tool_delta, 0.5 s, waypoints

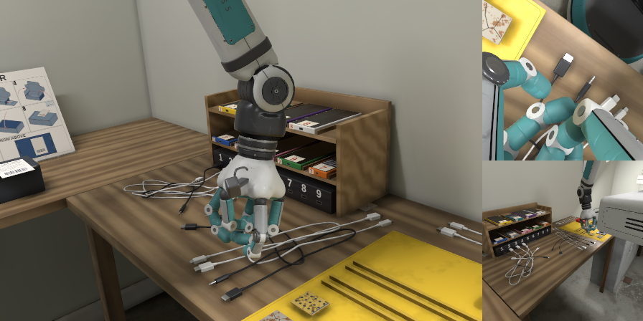R -27 385 654, -21 96 -17, -33 9 94, 32, tips 0 -30 133, -20 7 93, 17 24 133, 12 1 122, 9 -8 122. Base. Camera 459, -2 34 94, 100 7 0

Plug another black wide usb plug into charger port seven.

R492504534513519502504t500500500i500500500m501500500r499484481l509514481
